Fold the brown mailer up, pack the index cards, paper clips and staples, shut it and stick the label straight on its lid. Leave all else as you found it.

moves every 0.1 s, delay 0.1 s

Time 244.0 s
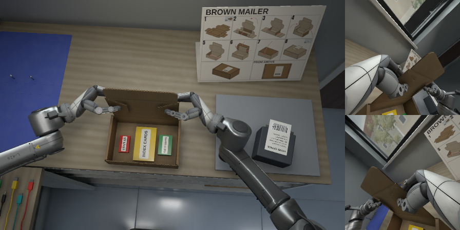C571 R496711330402517494494501600004t517539632i524559634m506559633r489560629e581687229 L456711333596518480479500402004t517462632i525442634m506442634r489440630e354669254

R500499496t500500499r500501500 L500499496t500500499r500499500
R500499495t500500499i500501500m500501500r500502500 L499499495t500500499i500499500m500499500r500498500
R501499495t500499500m500501500 L498499495i500499500m500499500r500498500
R502499496t500498500i500502500m500503500r500504500 L498499496t500501500i500497500m500497500r500496500
R502499496t499494501i500509500m500509500r500508501 L498499496t499506501i500491500m500490500r500491501
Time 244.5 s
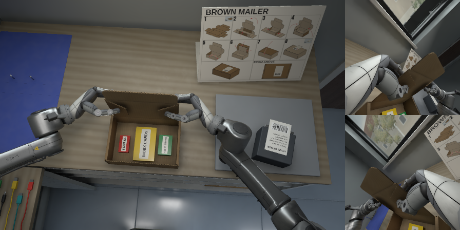C571 R497711328402517494494500600010t516536632i525562635m507562634r489562629e582687228 L456711332596518479479500402011t516465632i525439635m506439635r489438630e353670253

R503499496t498488502i500515500m500515501r500512501 L497499496t498512502i500485500m500485500r500488501
R506499496t497484502i500518499m500516501r500513501 L493499497t497516501i500481499m500483500r500487501
R510499496t498485501i500511500m500508501 L489499497t498515501m500491501r500491501
R512499496t498490500i500503500r500505501 L488499498t498511500i500497500r500495500
R513499496i500497501 L487499497t499504500i500503501r500498500
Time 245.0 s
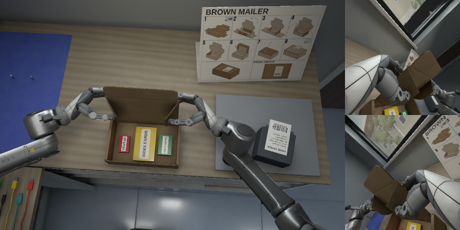C571 R500711327402517494494500600048t513517634i525582635m507580635r489578631e584687226 L452711330596518479479500402049t513484634i525417634m506420635r489422631e351669252

R515499496t500503500 L485499498t501496500m500501500
R518499495t501506500 L481499498t501494500
R524499495t501506500e507497495 L476499500t501494500
R530499496t501505500e507496495 L471499500
R532499496e508495496 L468499500t500497500
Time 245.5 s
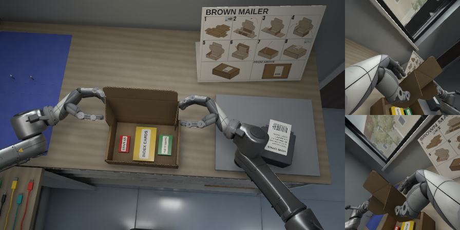C571 R511711325402517494494500600043t514520634i525579636m507579635r489579631e588685223 L442711331596518480479500402043t514480634i525421635m506421635r489421631e346665250

R530499496e507494497 L470499501t500497500
R518499497 L482499500
hold
hold
L500499499
R500499499
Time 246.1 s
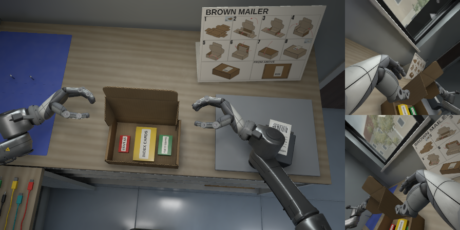C571 R521711324402517494494500600040t514522634i525578636m507579635r489579631e592683220 L432711331596518479479500402040t514477634i525421635m506421635r489421631e343662249

hold
R501500496503498497500 L500495498502498503500t499504500i500496500m500496500r500495500
R503501491507495492500 L500488497504494509500t499507500i500492500m500492500r500492500
R504502488511494488500 L500482496506491514500t498510500i500490500m500490500r500489500
R504502486512493487500 L500480494507491515500t498511500i500489500m500489500r500489500
R504502486512493487500 L501480494507491515500t498511500i500489500m500489500r500489500
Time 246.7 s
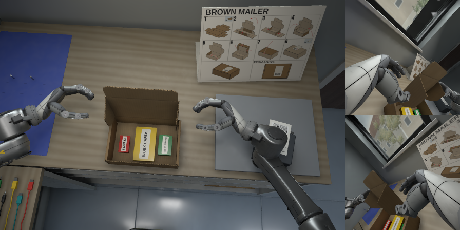C571 R522712322404525491489494599040t514522634i525578636m507579635r489579631e594681220 L432708331595527486485502401051t513482634i525416635m506415635r489415631e337660244

R504502487511493487500 L502481496507491515500t498511500i500489500m500489500r500489500
R504503487511493487500 L501482496507491515500t498511500i500490500m500489500r500490500
R505502487511493488500 L501482496508491515500t498511500i500490500m500490500r500490500
R504502486512493488500 L501482496508491515500t498511500i500493501m500490500r500490500
R503503486512493488500 L502482496507490515500t499508499i500494500m500491500r500491500
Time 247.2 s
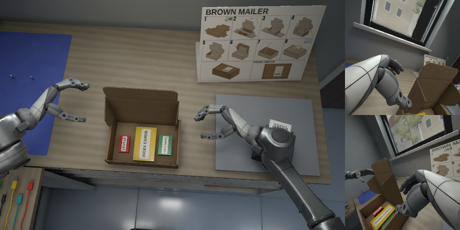C571 R524715315415552488472476593040t514522634i525578636m507579635r489579631e598676218 L431699330583556509501514401090t510502634i525396636m506396636r489396631e333670232

R501504487512493488500 L503482496507491515500i500495499
R500506488513493489500 L504483497507491515500
R497508488514493490500 L506484498507491515500
R494509488515494492500 L511484498507492516500t500501500
R492511490516494493500 L518486501507494517500
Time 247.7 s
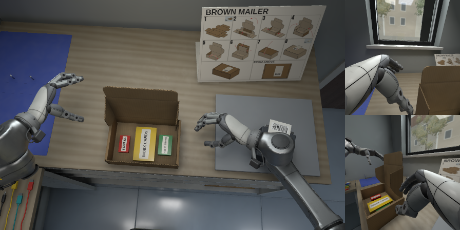C571 R525719308430571493454463581040t514522634i525578636m507579635r489579631e601674214 L432690330561574530512529405104t509510633i525390636m506387636r489387632e337674233

R490513491516494494500 L527488504506495517500
R487514492516494496500 L537492508505497518500e537495542
R486515492517495497500 L546494511505498519500e546493546
R486516493517495497500 L550495512505499519500e554493545
R485516493517494497500 L552495512504500519500e558491542
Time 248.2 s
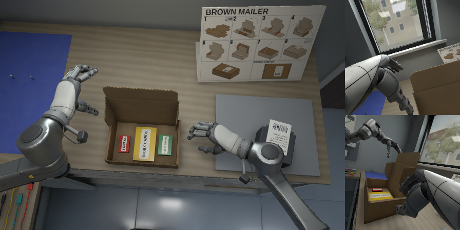C571 R520727305438578510442446561040t514522634i525578636m507579635r489579631e597684209 L446686334531584544508543410104t509510633i525390636m506387636r489387632e353673252

R484516493517494497500 L552499511504500518500e559490536
R484516493517495497500 L552505509504499516500e560493529
R487515494515496498500 L548517505503499512500e555502518
R491514495509497499500 L541530501e544512506
R495513497504498499500 L527529498
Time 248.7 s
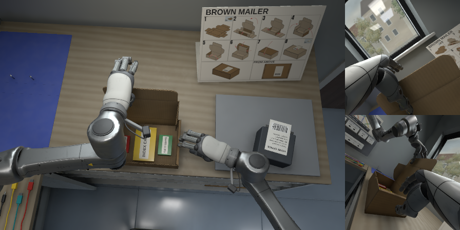C571 R513735303440575526435435538040t514522634i525578636m507579635r489579631e589697204 L471687340506587550496550413104t509510633i525390636m506387636r489387632e384670269

R497511499 L511516498500501500500
R498508499
hold
Rm500497501
Rm500496501
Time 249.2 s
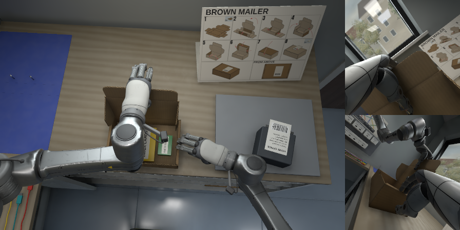C571 R512740302439574530434432532042t514522634i525580636m507581635r489579631e585700203 L480696340503587550494550414104t509510633i525390636m506387636r489387632e391674268

R498505499i500497500
Ri500497499m499495500
hold
Ri500496499m500494500 L497500500
Rm500493500 L497500500
hold
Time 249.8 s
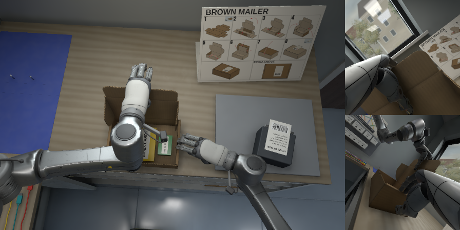C571 R512740302439573530434432532042t514522634i525580635m506581635r489579631e585701203 L480696340503587550494550414104t509510633i525390636m506387636r489387632e391674268

Ri500496500m500493500 L498499500
Rm500492500
Lt499506498i500494498m500494499r499495499
Rm500491500 Lt499507498i501492497m499481495r497482493
Li501492497m499481495r495482493
Li501492497m499481493r496483491
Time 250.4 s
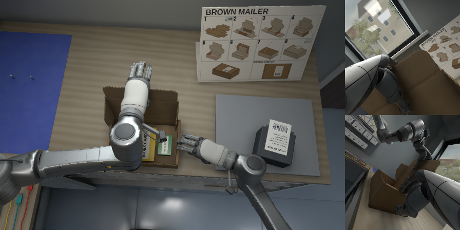C571 R512740302439573530434432532041t514522634i525578635m507580636r489579631e585701203 L480696340503587550494550414104t508516631i525385634m506374633r487375628e391674268

Li501492497m499483492r497483490
Rm499491499 Li501492496m500486493r499485489
Rm499490498 Li500493496m500490495r499489492
Li500493496m500493496r499494495
Rm500490498 Li500492496m500494497
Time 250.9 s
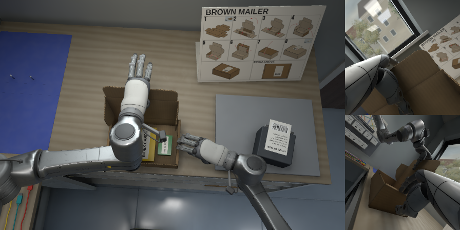C571 R512740302439573530434432532040t514522634i525578635m506580636r489579631e585701203 L480696340503587550494550414104t508517630i526376630m505351623r483352613e391674268

Lm500494497
Rm500490498 Li501493495m500495497
Li501493495m500496497
Ri500498500 Li501493495
Ri500499500m500489498 Li501493495
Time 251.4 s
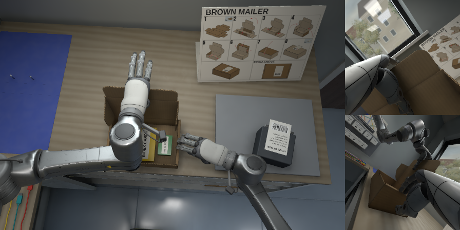C571 R512740302439573530434432532040t514522634i525578635m506580636r489579631e585701203 L480696340503587550494550414104t508517630i526370626m505343618r482350612e391674268

Li501493495
Li501493495
L500500499i500493495
Li500493495
Rm500488497 Li500493495
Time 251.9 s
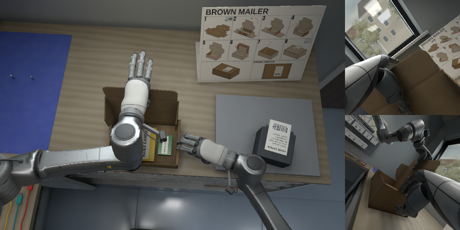C571 R512740302439573530434432532040t514522634i525578636m506580636r489579631e585701203 L480696340503587550494550414104t508517630i527363622m505342617r482350612e391674268

Li501494494
Ri499499499 Li501494494
Ri499500499 L499501499i501494494
L498505498
L498508497i501494494
Rm500487497 L498509498i501494494
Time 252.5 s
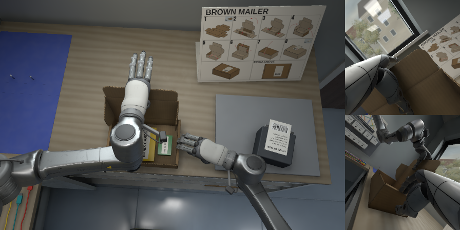C571 R511740302439573530434432532040t514522634i524578635m507580635r489579631e585701203 L480697340503587550494550414104t508517630i528356617m505342617r482350612e391674268

Ri501500501 L499507498501500500500i501494494
L499502496503500500500i500494494
L499499492505500499500
L498499489507499499500i500496496
Rm499486497 L498501487508499500500e497506496
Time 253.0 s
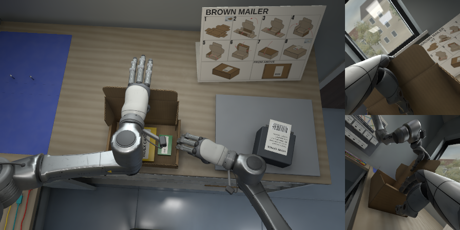C571 R512740302439573530434432532041t514522634i525578635m507580635r489579631e585701203 L480700338504584553494554416104t508517630i528351612m505342617r482350612e390677266

L498501486507500500500i500499499
L498502487507500499500
L498503489507500499500i501499498
L499504490507500500500i501496495
Rm500485497 L499506491507500500500i502495493
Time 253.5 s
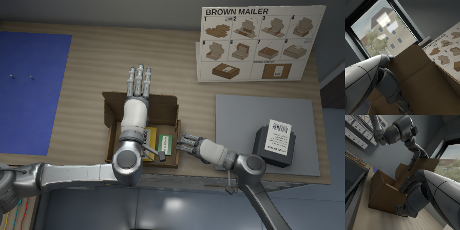C571 R511740302439573530434432532040t514522634i525578635m506580635r489579631e585701203 L479700331504576565495565424104t508517630i528349609m505342617r482350612e388681263

L499509493507500500500
L499511496506500500500i501495493
L499513500506500500500i500495494
L499516503506500500500r501499500
L499519505506500500500
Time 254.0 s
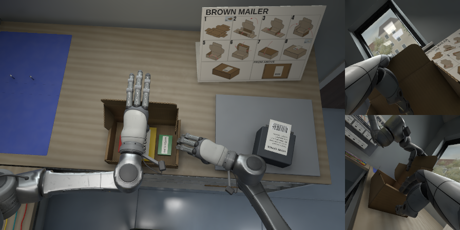C571 R511739302439573530434432532040t514522634i525578636m506579636r489579631e585701204 L479701328505567574496574433104t508517630i529342601m505342617r482349611e388685261

L499522507505500500500r501502502e503505498
Rm501485496 L499522509506500500500i501500500m499500501r501507506
L499517509507500500500i500499498m500500501r500506505
Rm500485496 L499515507507500500500i500498497r500506505
L500515506507500499500i500498497r499503502
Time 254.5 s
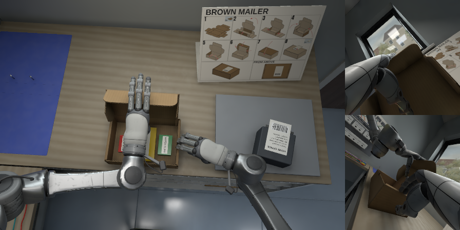C571 R512740302439573530434432532040t514522634i525578636m507579636r489579631e585701204 L479708331505558581496582442104t508517630i529340598m505341617r483351613e390688259

L500515507507500499500i500498496r498500500
L499516508507500500500i500498497m500500499r498495496
Ri499501500 L499515508507500500500i500498497m500500498r499493494
L500514508505500499500m500499497r501493493
Rm499485495 L499511507503501499500i500499497m500500499r502495495
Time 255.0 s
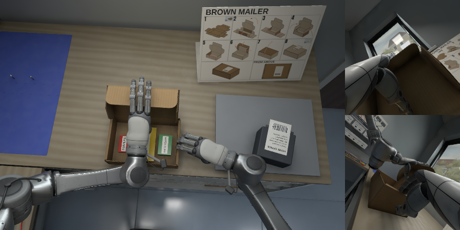C571 R511739302439573530434432532040t514522634i525578636m507579635r489579631e585701204 L479715335505546589497589454104t508517630i529338595m505342617r481348610e394691258

L499507504i500499498m500500501r503500500
L499503502500500500500i500498497r503505506
Ri501500500m500485496 Lr502509509
L499501501i500499498r500506506
Li500499498r500504504
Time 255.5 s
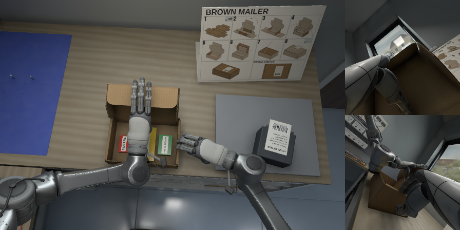C571 R511740302439573530434432532040t514522634i524579635m506579635r489579631e585701204 L479718336506543590497590457104t508517630i529336592m505342617r484347609e396692257

L499498499498500500500t501491503i497526528m501536517r504533517
Ri500499500 L499488494494500500500t502487503i496539536m501551518e492493504
Rm500485497 L500478488491501501500t502486502i496538531m501546512e486489506
L500474486489502501500t502488501i498524515m501512502e485490505
L500474486489501501500t499510496i499501500m501500500r501502500e487491504
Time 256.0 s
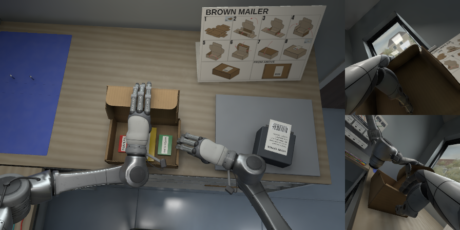C571 R511739302439573530434432532040t514522634i525579635m506579635r489579631e585701204 L479713334506550586496587450104t509506633i525371625m506385634r488381629e392689258

L499473486489501501500t498516494i500495496e490491505
L499473485489501501500t498512497e492490505
L500474485489501501500t500499502e495490506
L500474486489501501500t501492504r500499500e497489507
L500474486489501501500t501490503i500499500e499489507
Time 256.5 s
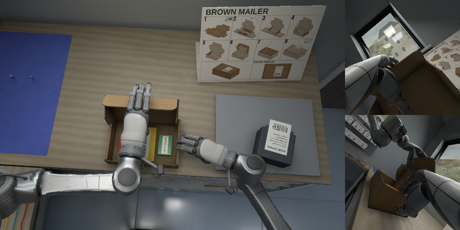C571 R511739302439573530434432532040t514522634i525579636m507579635r489579631e585701204 L480701326507566575494575435104t508515631i525372625m507386634r489383629e386684261

L500473487490501501500t502489501e501488508
L499475491490500501500t501491500
L499478497489500502500t501497500
L500479502489500502500t500503500
L500481504489500501500
